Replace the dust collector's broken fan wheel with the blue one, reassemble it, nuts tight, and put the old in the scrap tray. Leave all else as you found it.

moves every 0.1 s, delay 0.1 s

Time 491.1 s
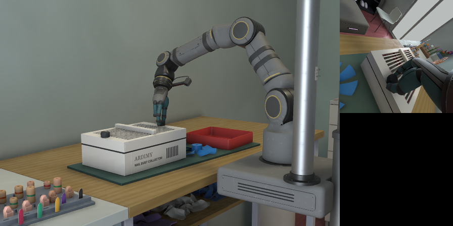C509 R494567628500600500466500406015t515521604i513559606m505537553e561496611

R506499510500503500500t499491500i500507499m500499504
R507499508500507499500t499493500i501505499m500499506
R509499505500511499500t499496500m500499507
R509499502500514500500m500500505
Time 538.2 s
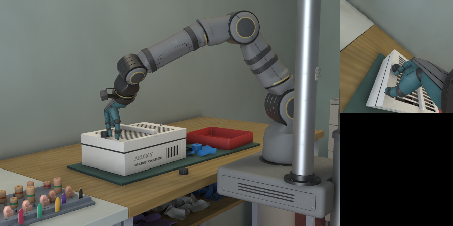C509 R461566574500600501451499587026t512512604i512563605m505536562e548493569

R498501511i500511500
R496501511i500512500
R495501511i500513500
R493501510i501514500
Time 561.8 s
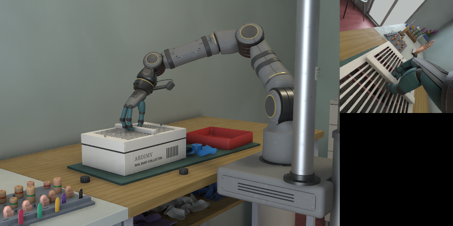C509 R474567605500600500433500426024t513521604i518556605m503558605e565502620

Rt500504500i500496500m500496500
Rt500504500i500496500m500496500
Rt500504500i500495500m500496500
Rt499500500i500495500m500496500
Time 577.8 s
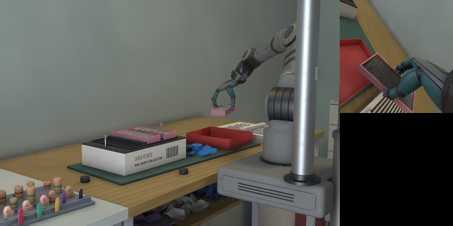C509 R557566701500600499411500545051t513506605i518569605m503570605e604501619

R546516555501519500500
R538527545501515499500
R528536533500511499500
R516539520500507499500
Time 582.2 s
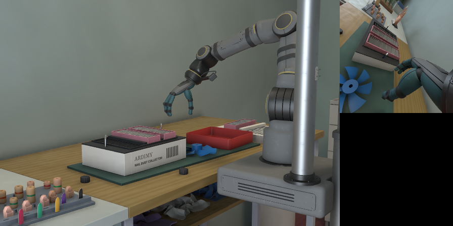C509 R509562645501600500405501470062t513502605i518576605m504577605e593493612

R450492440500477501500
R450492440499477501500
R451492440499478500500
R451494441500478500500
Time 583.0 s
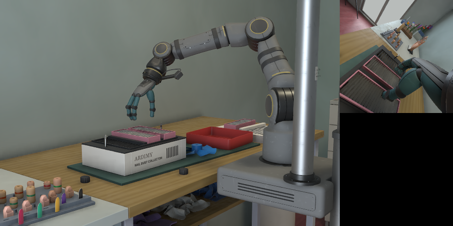C509 R479560610501600500428501431062t513502605i518576605m504577605e571498617

R492515490
hold
R499504499
hold
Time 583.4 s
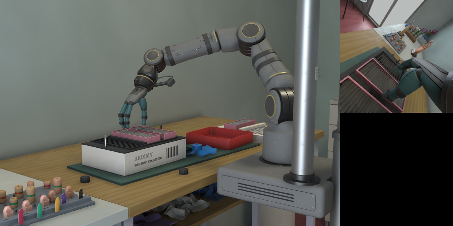C509 R475565605500600500433500426062t513502605i518576605m504577605e566501619

hold
hold
hold
R501505501
R501510501
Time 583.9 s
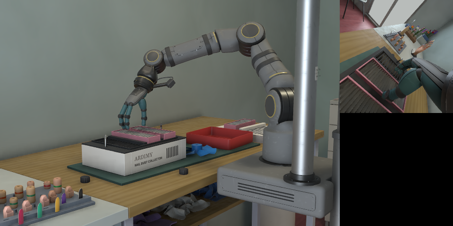C509 R474565605500600500433500426062t513502605i518576605m504577605e566501619

R501515501
R501517501
R500516501
R500513501
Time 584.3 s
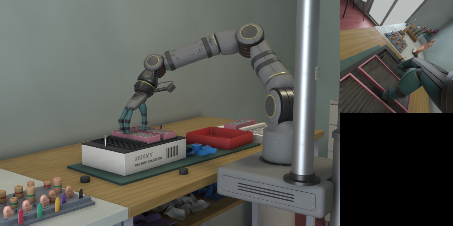C509 R475569605500600500433500426062t513502605i518576605m504577605e565502620

hold
hold
hold
hold
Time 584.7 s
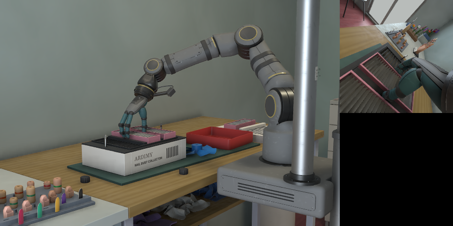C509 R475572605500600500433500426062t513502605i518576605m504577605e565503621

hold
Rt500505500i500495500m500495500
hold
Ri500495500m500495500
Rt500504500i500495500m500495500
Rt500499500i499500500m500495500
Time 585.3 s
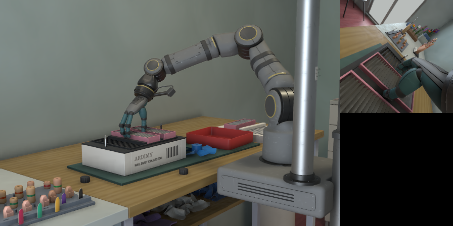C509 R475572605500600500433500426054t513506605i518572605m504572605e565503621

Rt500506500i500497500m500499500
Rt500513500i500493500m500498500
Rt501519498i500490499m500496499
hold
Rt501517498i500488499m500493499
hold
R500493500
R501485500
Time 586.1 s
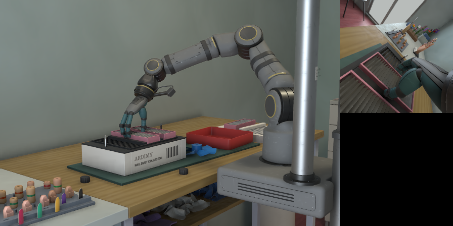C509 R475572605500600500433500426051t513508605i518571605m504572605e565503621

R501473501
R503464503
R510461509500503500500
R520465517500507500500
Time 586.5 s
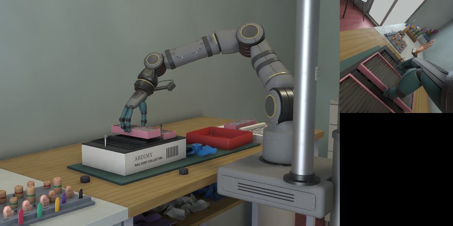C509 R475566605500600500433500426051t513507604i518571605m504571605e566501619

R535477529499513500500
R547489539499517499500
R555499546499520499500e552483486
R559504549500522499500
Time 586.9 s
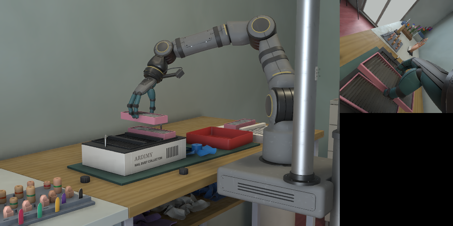C509 R483557612499600500426499433051t513507604i518571605m504571605e576495615

R560506551500522500500
R561507551500523499500
R561508551500523499500
R561508551500523499500
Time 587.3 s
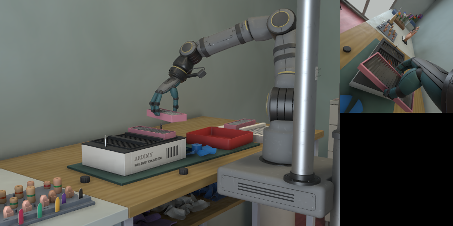C509 R501559626499600500413499452051t513507604i518571605m504571605e591491610

R561507551500523499500
R561507551500522500500
R561507551500522500500
R561507551500522500500
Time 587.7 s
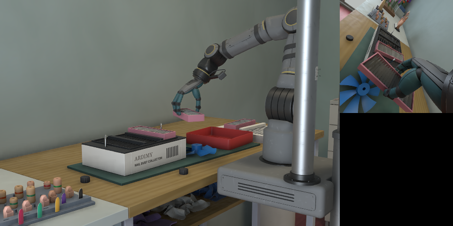C509 R519561641500600500403500474051t513507604i518571605m504571605e601490604

R561507551500523499500
R561507551500523499500
R561507551500523499500
R561507551500523499500
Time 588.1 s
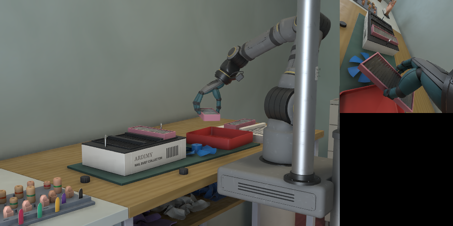C509 R538563657499600500400499497051t513507604i518571605m504571605e608491601

R561507551500523499500
R561507551500522500500
R561507551500522500500
R561507551501522500500
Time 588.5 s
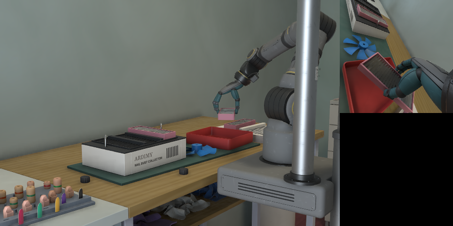C509 R557565672500600499402500521051t513507604i518571605m504571605e612493602

R560507551501523499500
R560508551500523499500
R560509550500523499500
R558512549500522499500
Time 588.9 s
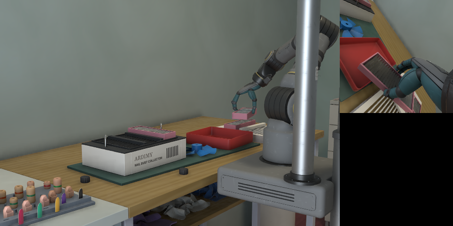C509 R575567687499600500410500543051t513507604i518571605m504571605e616497606

R550521541500519499500
R539529533501515499500
R525535521
R513536511
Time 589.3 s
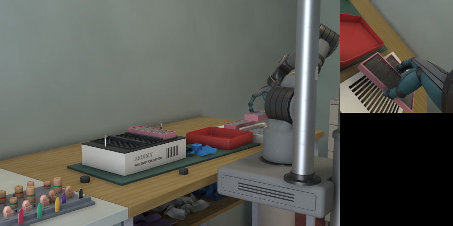C509 R592573700500600499421500561051t513507604i518571605m504571605e619504612

R505531504
R500523501
R499514500
hold
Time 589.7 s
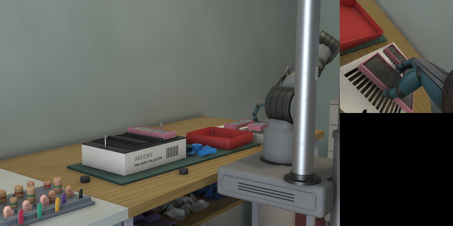C509 R595583703500600500423500564051t513507604i518571605m504571605e621508615

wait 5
R499500500
hold
hold
R499500500500501500500t501509500i499494500m500497500
Rt501500500i500499500m500499500
Rt500499500i500501500m500501500
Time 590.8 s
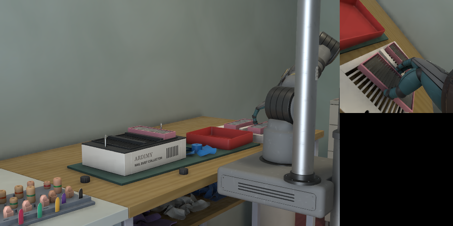C509 R595584702500600500423500564051t513507605i518571605m504571605e621509615

Rt500499500i500502500m500502500
Rt500499500i500502500m500503500
R499499500t500498500i500503500m500503500
R499493501500499500500t500496500i500504500m500504500
R498484500t500497500m500503500
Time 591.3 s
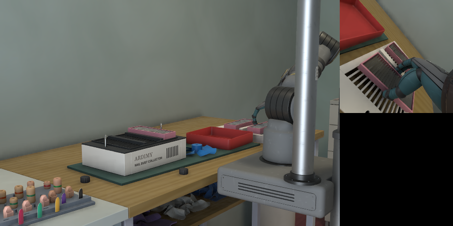C509 R595584702500600500424500565058t513504605i518574605m504575606e621509615

R495473497500498500500
R490465492500496500500
R477465482499491500500
R463470471499485500500t499500500e493481483
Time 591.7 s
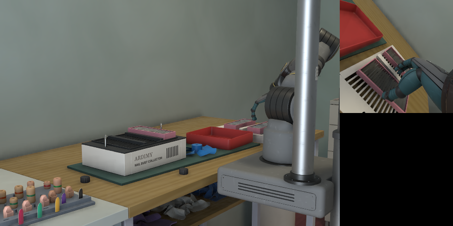C509 R593577701500600500422500563062t513502605i518577605m504577606e620506614

R451478461499480500500
R444484455500477500500
R440488452500475500500
R439490451500475500500
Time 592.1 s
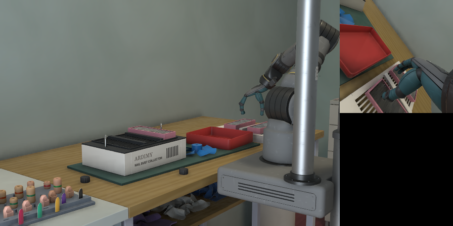C509 R579570690500600500411500546063t513502605i518577605m504577606e617500608

R439491451499475500500
R439491451499475500500
R439491451499475500500
R439491451500475501500
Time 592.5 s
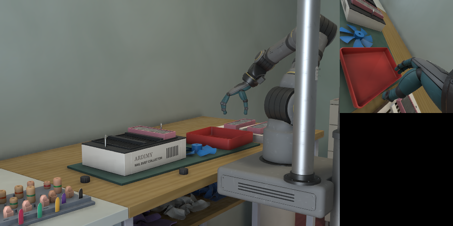C509 R561567676500600500402500522063t512502605i518577605m504577606e613495604

R439491451500474501500
R439491451500474501500
R439491451499474500500
R439491450499475500500
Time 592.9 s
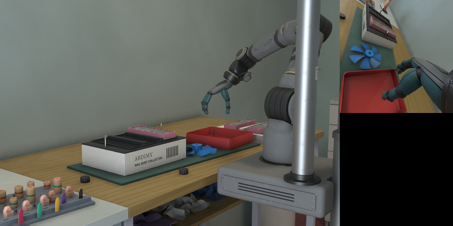C509 R542564661500600500400500495063t512502605i518577605m504577606e609493604

R439490451499475500500
R439490450500475500500
R439491451500475500500
R439491451500475501500
